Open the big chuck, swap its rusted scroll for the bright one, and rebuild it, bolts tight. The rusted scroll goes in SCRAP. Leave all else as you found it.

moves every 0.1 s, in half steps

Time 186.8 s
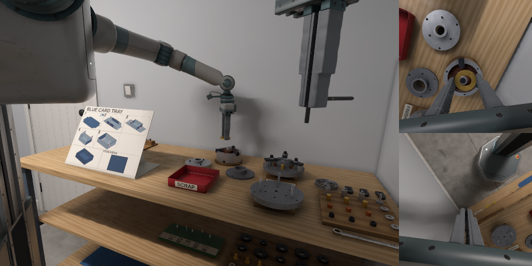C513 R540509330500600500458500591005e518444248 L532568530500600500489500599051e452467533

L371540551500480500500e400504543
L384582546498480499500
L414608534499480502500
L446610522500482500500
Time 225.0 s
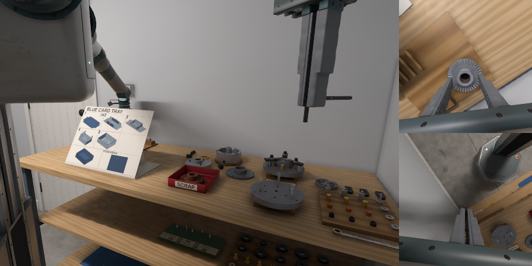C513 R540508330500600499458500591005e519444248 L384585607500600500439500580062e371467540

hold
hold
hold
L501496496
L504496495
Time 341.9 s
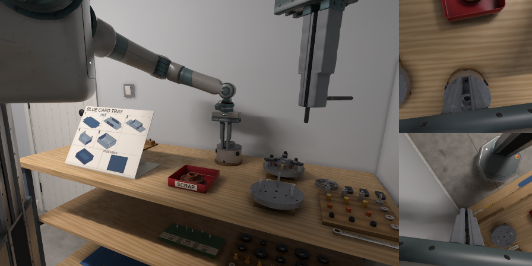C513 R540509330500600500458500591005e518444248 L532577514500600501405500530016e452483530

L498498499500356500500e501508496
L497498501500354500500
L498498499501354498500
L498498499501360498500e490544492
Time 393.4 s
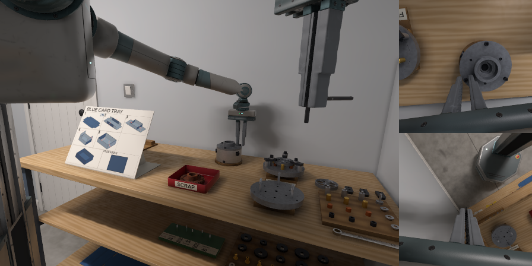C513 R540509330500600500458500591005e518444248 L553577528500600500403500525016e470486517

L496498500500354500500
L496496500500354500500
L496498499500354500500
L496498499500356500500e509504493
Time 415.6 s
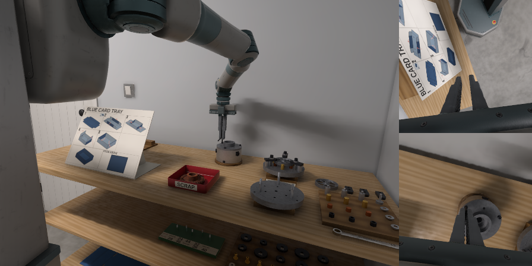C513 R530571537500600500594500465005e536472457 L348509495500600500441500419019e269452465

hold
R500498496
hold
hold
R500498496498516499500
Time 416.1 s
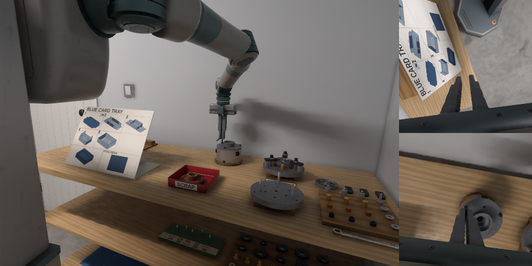C513 R530571537500600500592500461005e536472457 L348509495500600500441500419019e269452465

R497498497498530499500
R497498497500542500500
R497498497500546500500
R497498497500546500500
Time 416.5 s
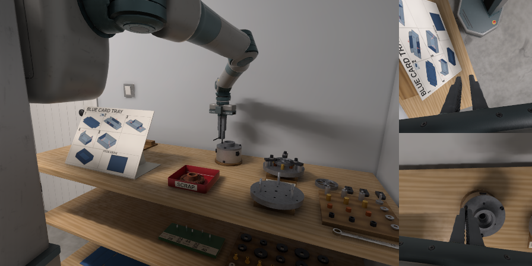C513 R530571537500600500581500441005e535471457 L348509495500600500441500419019e269452465

R497498497499544502500
R499498497499532502500
hold
R500498496
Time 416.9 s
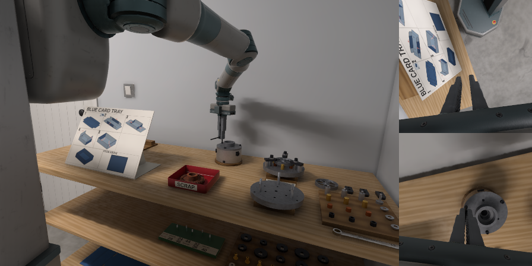C513 R529571537500600500571500429005e535471457 L348509495500600500441500419019e269452465

hold
R500498496500504500500
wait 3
R500498496500490500500
R500498494500478500500
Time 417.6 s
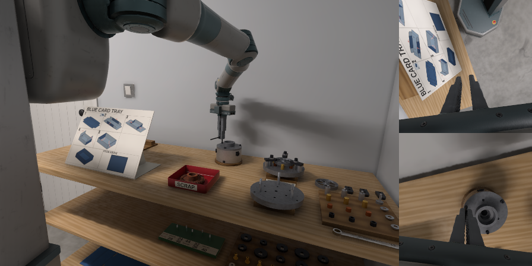C513 R529571537500600500570500429005e535471457 L348509495500600500441500419019e269452465

R500498494500478500500
hold
R500490496
R500482496498492499500
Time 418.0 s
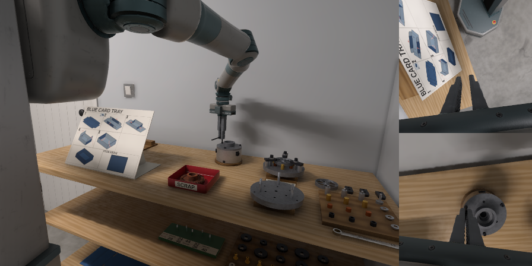C513 R529571537500600501577500436005e536471457 L348509495500600500441500419019e269452465

R500472494498458499500
R501468492500416500500
R503470486500386500500e509484493
R503474480499374502500
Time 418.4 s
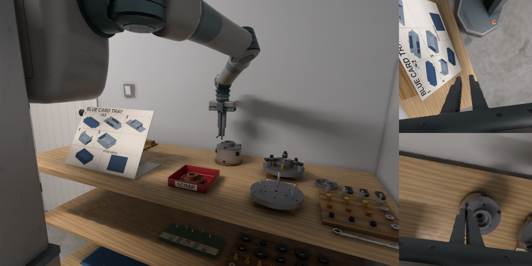C513 R529567536500600500595500470005e537469456 L348509495500600500441500419019e269452465

R506478474500370500500
R505482470500370500500
R504484467500368500500
R505486465499370502500
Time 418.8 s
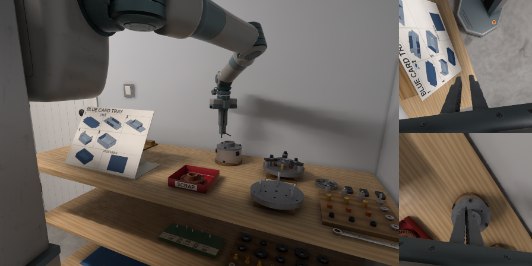C513 R530564533500600500593500535005e542466452 L348509495500600500441500419019e269451465

R505490465499370502500
R505492465499370502500
R505496465500368500500e520496480
R505496465500368500500
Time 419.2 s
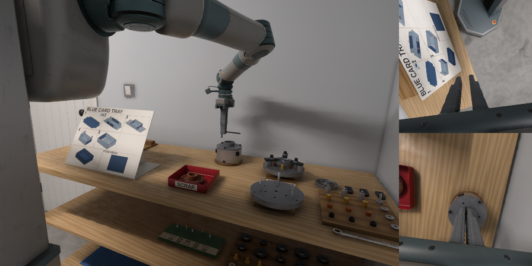C513 R531562527500600500533500594005e547466447 L348509495500600500441500419019e269451465

R505498465500370500500
R505500465500370500500
R504502467500370500500
R504506467500368500500
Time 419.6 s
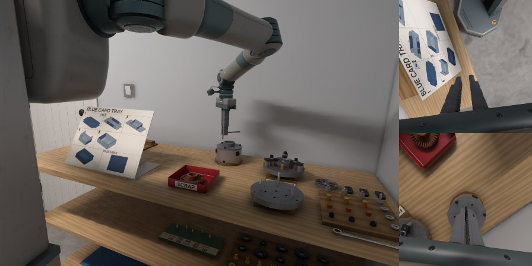C513 R532563521500600500458500591005e551465443 L348509495500600500441500419019e269452465

R503510469500368500500e511504487
R504516472500372500500
R503522480500388500500
R503526486500410500500
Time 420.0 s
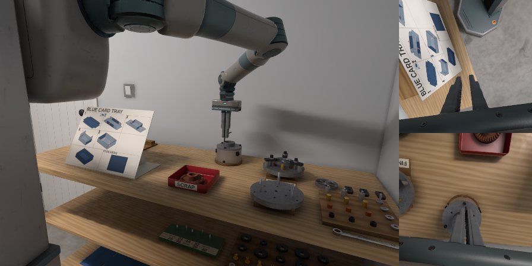C513 R532565517500600500408500538005e554466440 L348509495500600500441500419019e269452465

R501526492500444500500
R501520496
R499514497501492498500
hold
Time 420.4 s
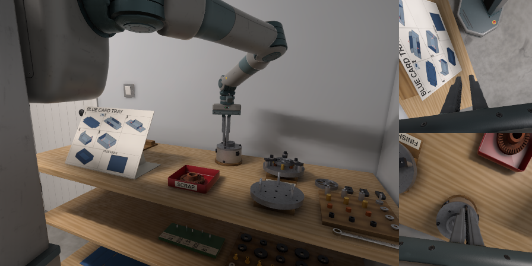C513 R532569516500600500401500515005e554469440 L348509495500600500441500419019e269452465

R499500497
hold
hold
R501500498
R501504498
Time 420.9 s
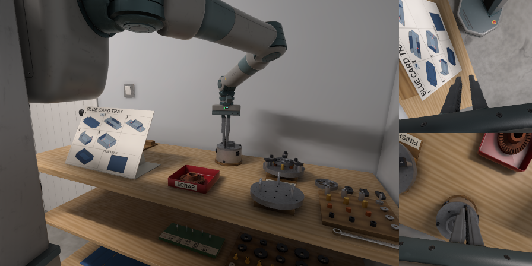C513 R532570516500600500401500515005e554469440 L348509495500600500441500419019e269452465

R501506498
R501506496500502500500
R501504496500518500500
R500502494500536500500
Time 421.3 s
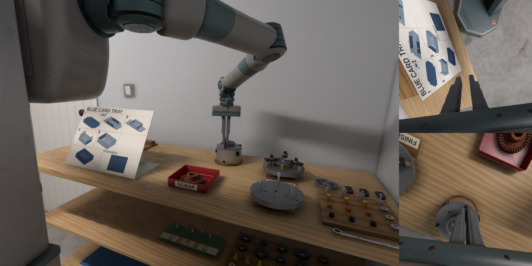C513 R532571516500600500401500517005e553470440 L348509495500600500441500419019e269452465

R503500493500548500500
R503500493500554500500
R503500493499556502500
R504500495499556502500
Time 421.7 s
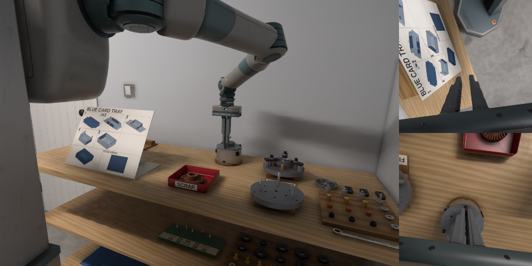C513 R533571516500600500411500546005e554470440 L348509495500600500441500419019e269452465

R504500495500556500500
R504500495500556500500e496500505
R506500496500556500500
R506500496500556500500
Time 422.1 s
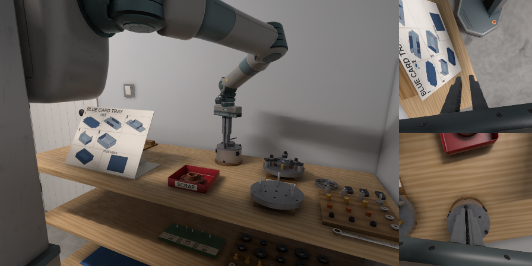C513 R533571516500600500431500572005e554470439 L348509495500600500441500419019e269452465

R506500496500554500500
R504500495500554500500
R504500495500554500500
R502500494501552498500
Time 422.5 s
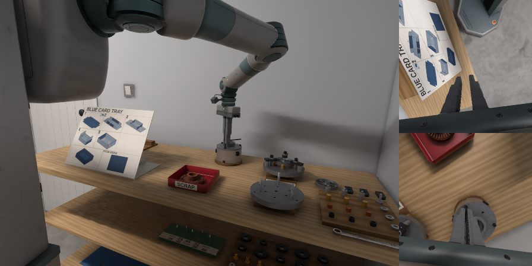C513 R534571515500600500454500589005e554470439 L348509495500600500441500419019e269452465

R502500494501538498500
hold
hold
hold
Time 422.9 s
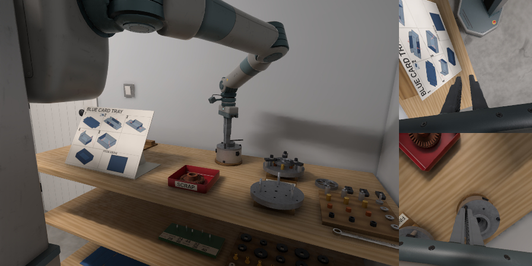C513 R534571515500600500473500596005e555470439 L348509495500600500441500419019e269452465

hold
R500500494500538500500e495496507
R501500492500576500500
R500500489500606500500
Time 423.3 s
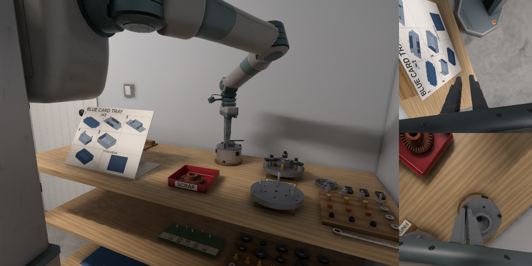C513 R534571514500600500491500600005e555469439 L348509495500600500441500419019e269451465

R500500489500612500500
R499500491500596500500
R499500491500574500500
R498500493500558500500
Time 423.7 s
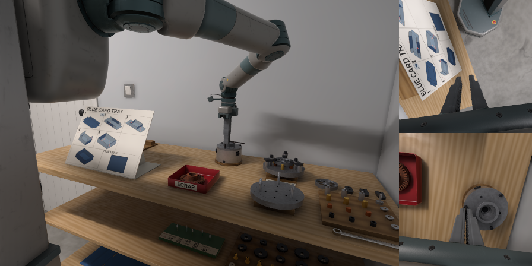C513 R534571513500600500543500590005e555469438 L348509495500600500441500419019e269451465

R498500493500552500500e495496509
R498500493497550501500
R498500495498550499500
R498498495498548499500
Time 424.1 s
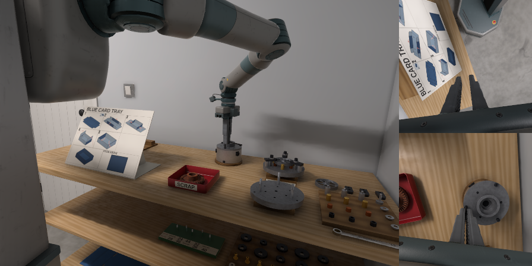C513 R533571513500600500571500570005e555468438 L348509495500600500441500419019e269451465

R498498495500548500500
R498498495500548500500
R498498495500546500500
R500498496500534500500
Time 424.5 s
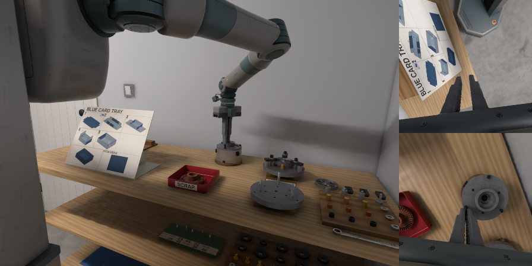C513 R533571513500600500588500547005e555468438 L348509495500600500441500419019e269451465

R500498496
hold
hold
hold
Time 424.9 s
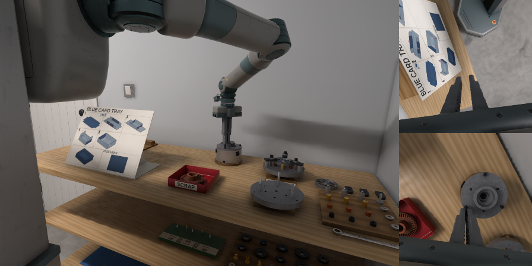C513 R533571513500600500592500540005e556468438 L348509495500600500441500419019e269451465

R500498496500516500500
R500498496500532500500
R498498495500544500500
R498498495498548499500
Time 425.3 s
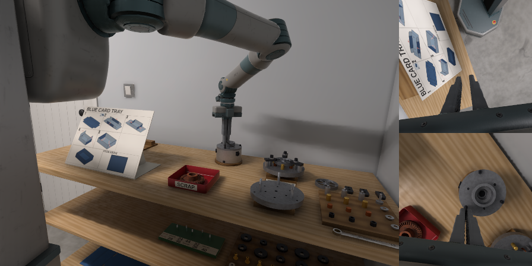C513 R532571512500600500596500526005e556468438 L348509495500600500441500419019e269451465

R498498495498548499500
R497498497498548499500
R497498497500548500500
R497498497500546500500e492496510
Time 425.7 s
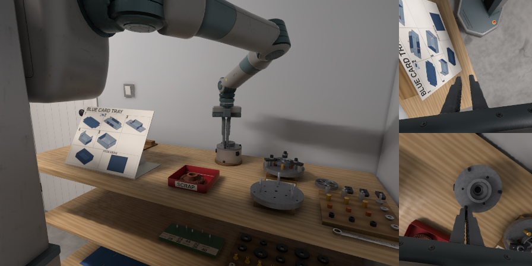C513 R532571512500600500600500495005e555468438 L348509495500600500441500419019e269451465

R498498495500532500500
R500498496
R500498496500506500500
hold
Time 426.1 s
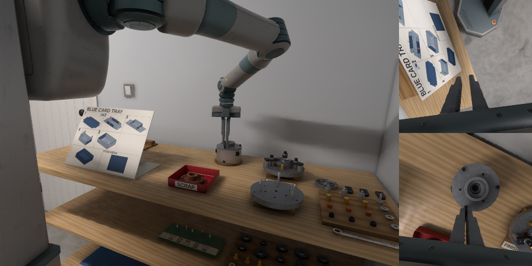C513 R531571512500600500599500484005e555467438 L348509495500600500441500419019e269451465

hold
hold
R500498496497516501500
R499498497497532501500
R497498497498544499500
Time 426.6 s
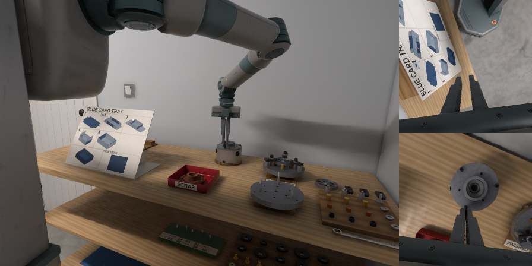C513 R531571512500600500597500476005e555467438 L348509495500600500441500419019e269451465

R497498497500546500500
R497498497500548500500
R497498497500548500500
R497498497500548500500
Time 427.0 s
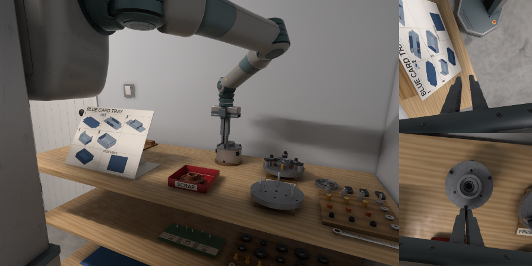C513 R531571513500600500588500453005e555467438 L348509495500600500441500419019e269451465

R497498497500546500500
R499498497500534500500
hold
hold
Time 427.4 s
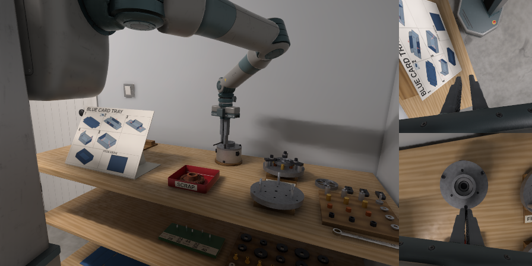C513 R531571513500600501575500433005e555467438 L348509495500600500441500419019e269451465

hold
hold
R499498497497516501500
R499498497497532501500
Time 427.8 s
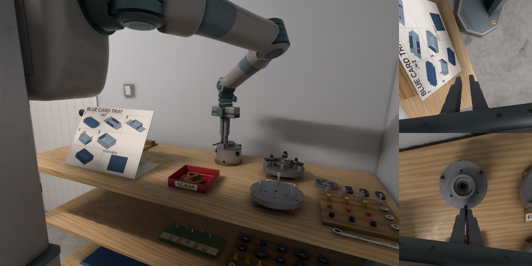C513 R531571513500600500572500430005e555467439 L348509495500600500441500419019e269451465

R498498499500544500500
R498498499500546500500e491496512
R498498499500548500500
R498498499500546500500
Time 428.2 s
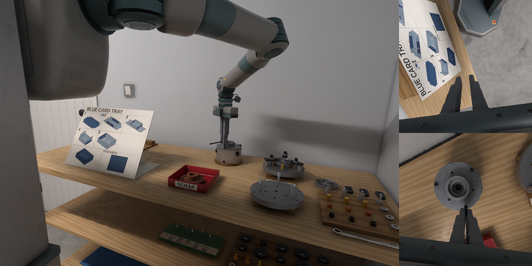C513 R530571513500600500554500416005e554467439 L348509495500600500441500419019e269451465

R499498497500534500500
hold
hold
hold
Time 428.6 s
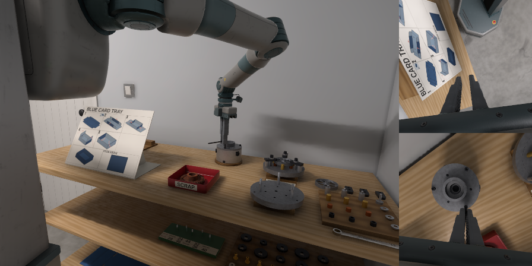C513 R530571513500600501542501409005e554466439 L348509495500600500441500419019e269451465

hold
R500498496498490499500
R500498496498478499500
R500498496500478500500
R500496496
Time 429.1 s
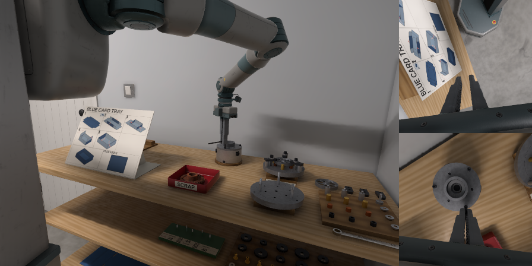C513 R530571513500600500549500413005e554466440 L348509495500600500441500419019e269451465

R500490496
R501480496500492500500
R503468499498456499500
R507462503500416500500
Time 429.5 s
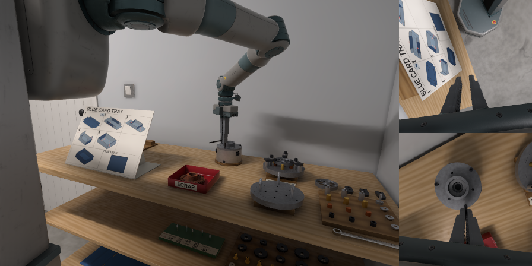C513 R530569513500600500557500418005e555465439 L348509495500600500441500419019e269451465

R514464508500384500500
R523468513500374500500
R528474517500370500500
R531480518500370500500e491498512
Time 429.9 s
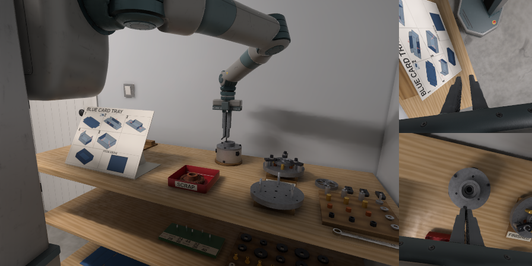C513 R533563515500600500596500474005e555464439 L348509495500600500441500419019e269451465

R531484518500372500500
R533486521501374498500
R533488521501376498500
R533492521501376498500
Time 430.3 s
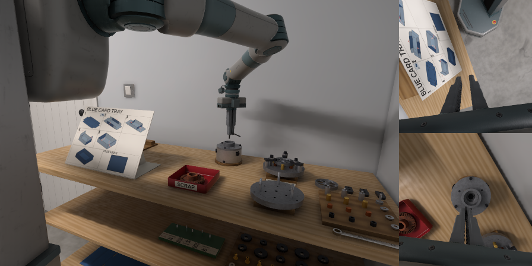C513 R539561519500600500589500546005e554464440 L348509495500600500441500419019e269451465

R533496519500376500500
R533498519500374500500
R533500519500374500500e481514523
R535500522501374498500e479512522
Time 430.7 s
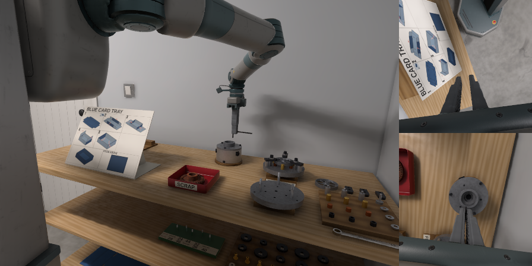C513 R544561523500600500535500594005e552467442 L348509495500600500441500419019e269451465

R533502521501376498500e477512521
R533506519501376498500
R530512518500376500500
R528518515500374500500
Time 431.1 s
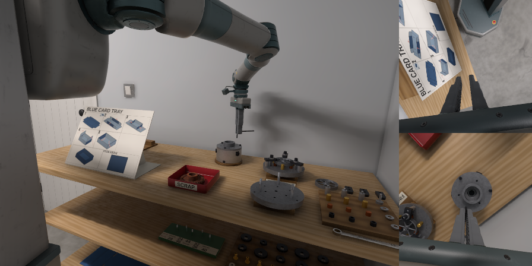C513 R550562527500600500463500593005e549469445 L348509495500600500441500419019e269451465

R523524513500384500500
R516528508501402498500
R509528504501428498500
R503526499501458498500
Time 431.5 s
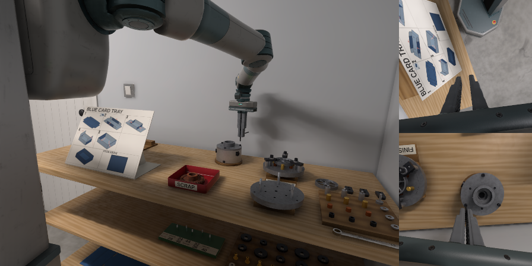C513 R553567529500600500417500556005e546474447 L348509495500600500441500419019e269451465

R501518498
hold
hold
hold
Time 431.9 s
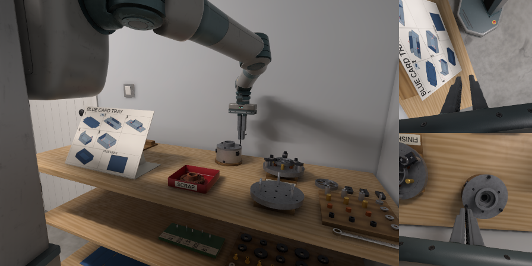C513 R553569529501600500413501549005e545475448 L348509495500600500441500419019e269451465

hold
R500500496
R498500495
R497506497
R499508497502502501500
R500508496502518501500
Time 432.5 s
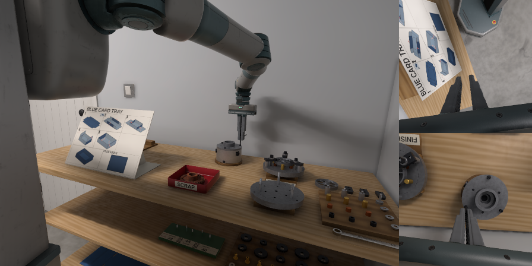C513 R553570529501600500413501549005e545476448 L348509495500600500441500419019e269451465

R500502494502536501500
R501500492500550500500
R501500492499554502500
R501502492499556502500
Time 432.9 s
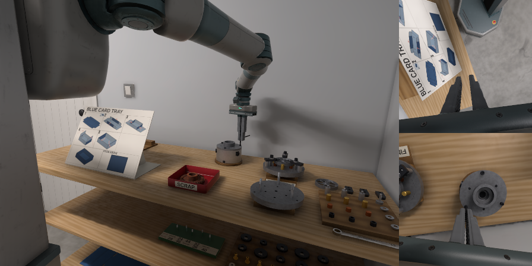C513 R554571529501600501427500569005e546476447 L348509495500600500441500419019e269451465

R501502492499556502500
R502500494498556499500
R502500494498556499500
R505500493500556500500
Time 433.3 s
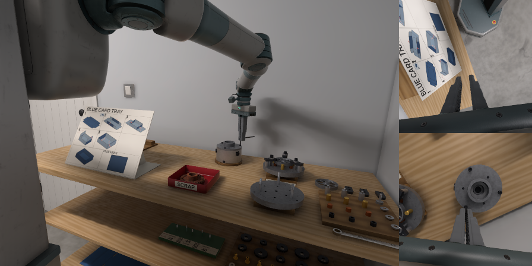C513 R554571528500600500453500588005e546476447 L348509495500600500441500419019e269451465

R505500493500556500500
R505500493500556500500
R503500493500556500500
R501500492500556500500e497494503
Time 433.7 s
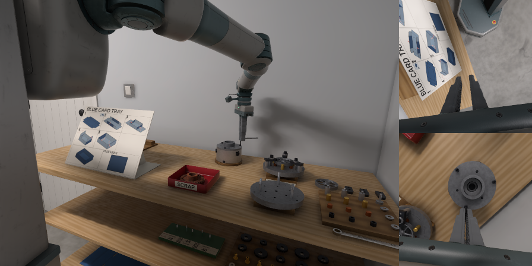C513 R554571528500600500485500599005e546476447 L348509495500600500441500419019e269451465

R498500493500552500500
R498500493500538500500
hold
R500498496
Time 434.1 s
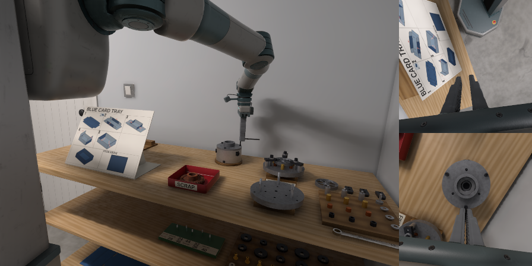C513 R554571527500600500509500600005e547474447 L348509495500600500441500419019e269451465

hold
hold
R500498494500538500500
R499498491500576500500
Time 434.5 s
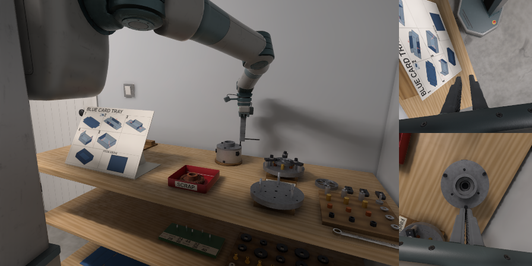C513 R554571527500600500520500598005e547474447 L348509495500600500441500419019e269451465

R497498490500608500500
R497498490500612500500
R497498492500596500500
R497498492500574500500
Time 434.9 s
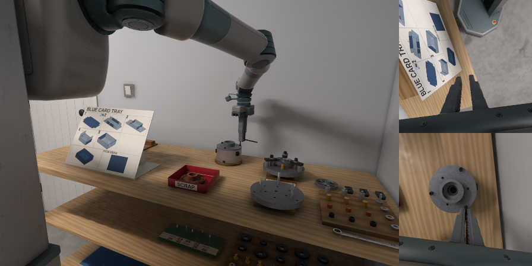C513 R554571526500600500572500569005e548474446 L348509495500600500441500419019e269451465

R498498495500558500500
R498498495500552500500
R498498495500550500500
R498498495500550500500
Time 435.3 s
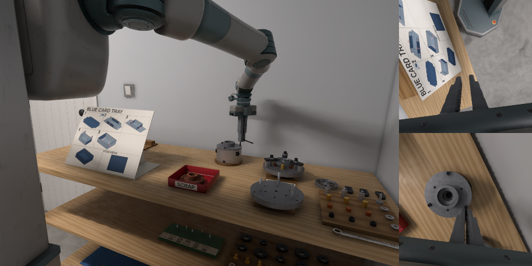C513 R553571526500600500590500543005e548473445 L348509495500600500441500419019e269451465

R498498495500548500500
R498498495500548500500
R497498497500548500500
R497498497500546500500
